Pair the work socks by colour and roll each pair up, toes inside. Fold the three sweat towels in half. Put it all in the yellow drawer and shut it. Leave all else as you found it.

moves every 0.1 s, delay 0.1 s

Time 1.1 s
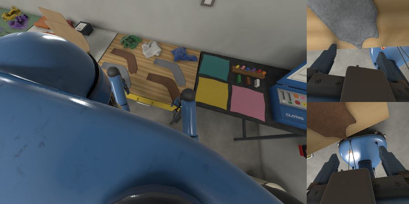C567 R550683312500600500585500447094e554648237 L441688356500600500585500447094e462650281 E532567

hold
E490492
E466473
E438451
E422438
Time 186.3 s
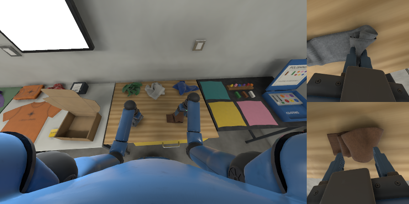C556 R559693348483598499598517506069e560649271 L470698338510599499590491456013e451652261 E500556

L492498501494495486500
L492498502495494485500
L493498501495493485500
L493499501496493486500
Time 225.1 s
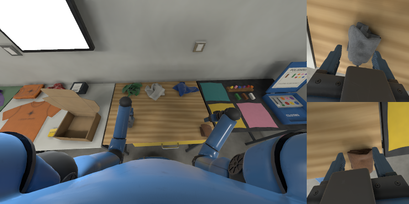C556 R612681332500596528600499505065e567652258 L450691341483599500599517502072e453652265 E500556

B529461515
B527465514
B520475511
B510487506
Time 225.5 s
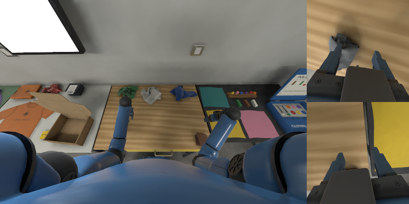C556 R610683330499596527600500505065e561652253 L448691340482598499598518502072e447651261 E500556

hold
hold
hold
hold
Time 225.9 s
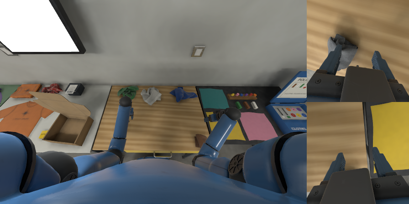C556 R612682331499596527600499505065e566652257 L450691341483598500598517502072e452652264 E500556

hold
hold
hold
hold
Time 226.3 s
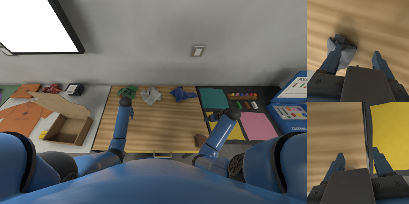C556 R611683331499596527600500505065e564652255 L449691340482598499598518502072e450652263 E500556

hold
hold
R496497501502498501500 L508498506502500499496
R492493501505495501495 L517496513504501497491
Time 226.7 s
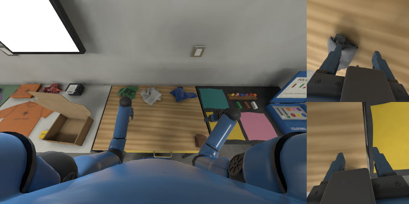C556 R611682331499596528600499506065e565652256 L450691341483598500598517502072e451652264 E500556

R486489501508492501500 L526494519506502495500
R481486501509490502491 L531493523508502494487
R480484501510489502500 L532494525509502493500
R480483501510489502494 L531496526509501493495
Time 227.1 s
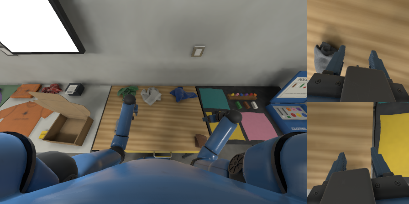C556 R604677332493592538598500519056e562653252 L461689350490599510600510501057e453651267 E500556

R480483502510490503500 L531497526509501494500
R481483502510490503500 L529498525508502494500
R481483501511489504500 L527500525
R480482500510490506496 L525502524502500499500
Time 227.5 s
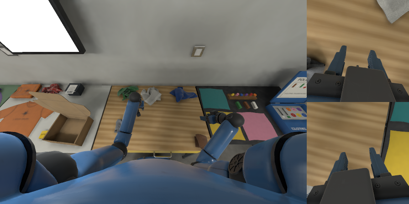C556 R595669332482584551594499534052e559653248 L475688361499598522600501500052e455649272 E500556

R479482500510490506500 L524504524502500500500
R480481501510490506500 L523506523502500500497
R480480501510490506500 L521508523
R480480500510490506495 L521511523501500499496
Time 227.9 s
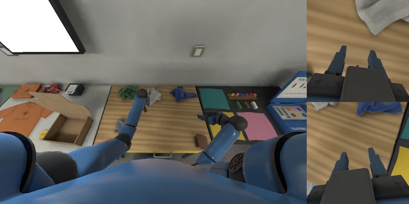C556 R586661333467574559588501548048e557653246 L486690372499597524600501500052e460645281 E500556

R480480499510490506500 L520513523
R481481499509490506500 L518513521501501500500
R485484500507492505500 L514511517
R491489500505495503500 L509508512501500500500
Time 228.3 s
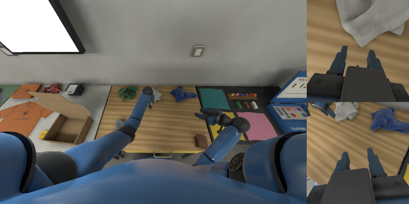C556 R578652332452561562579500561043e557653245 L494696381500597525600501499048e466639291 E500556

R495494499503498502500 L504504506
R498498499
hold
hold
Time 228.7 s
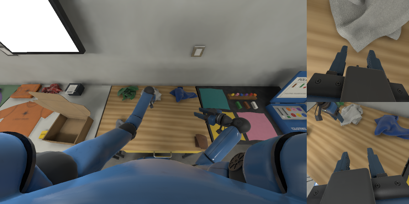C556 R576650332448558563577500563043e557653245 L496698384500597526600501499048e468637294 E500556

hold
hold
R501500501
R501499501
hold
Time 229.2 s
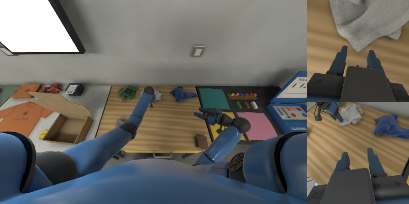C556 R576650333448558563577500563043e557653245 L496698384500597526600501499048e467637294 E500556

hold
R500500500
hold
L500502502500500500497
L500507505499499500500
L500512509498498500500
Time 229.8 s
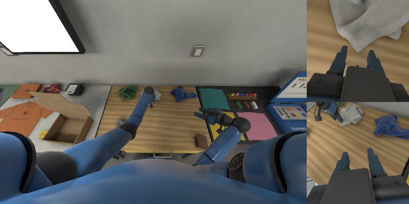C556 R576650333448558563577500563043e557653245 L496698384500597526600501499048e468637295 E500556

L501515513497497500500
L501516512496497499490
L501513508497498499500
L500511504498498500500
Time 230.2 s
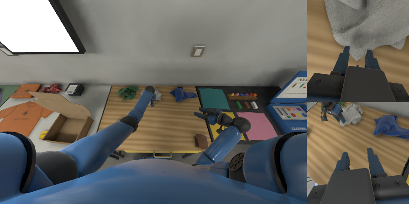C556 R576650333448558563578500563043e557653245 L496705389499598521600500503036e470630303 E500556

L500508502
L500505501
L500503500
L500502500
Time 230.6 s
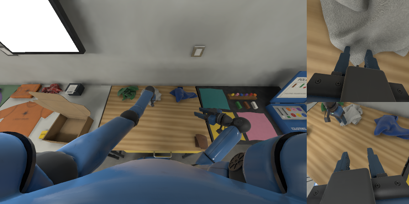C556 R576650333448558563577500563043e557653245 L496709390499598519600500505036e471625308 E500556

hold
hold
L500502500500500500492
hold
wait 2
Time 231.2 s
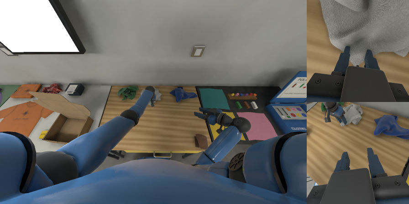C556 R576650333448558563577500563043e557653245 L496709390499598519600500505036e471624309 E500556

hold
hold
L499502499500501500494
hold
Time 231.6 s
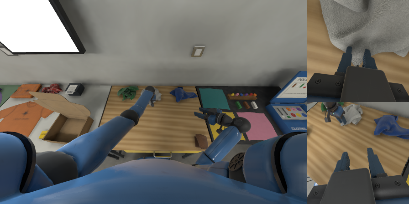C556 R576650333448558563577500563043e557653245 L496709391499598519600500505028e471624308 E500556

L500502499500500500500
hold
L500502499500500500494
hold
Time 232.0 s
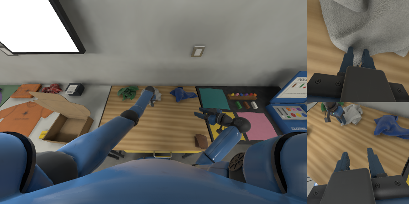C556 R576650333448558563577500563043e557653245 L496709391499598519600500505017e471625308 E500556

hold
hold
L499502499500500500494
hold
hold
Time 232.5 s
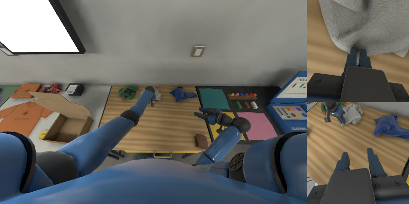C556 R576650333448558563577500563043e557653245 L496709390499598520600500505011e471625308 E500556

hold
L500502499499500500496
hold
L500502500500500500503
hold
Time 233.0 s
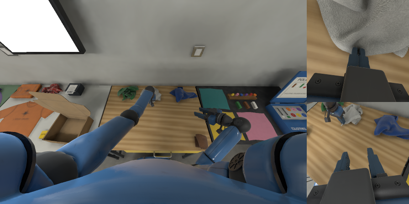C556 R576650333448558563577500563043e557653245 L496709391499598519600500505005e471624308 E500556

L499502499500500501495
hold
hold
hold
